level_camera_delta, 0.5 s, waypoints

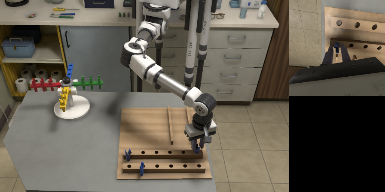R 213 957 823, 0 100 1, -94 0 -34, 24. Base. Camera 1030, 0 64 76, 100 0 0

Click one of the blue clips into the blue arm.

R500509500500500500482 B501500500
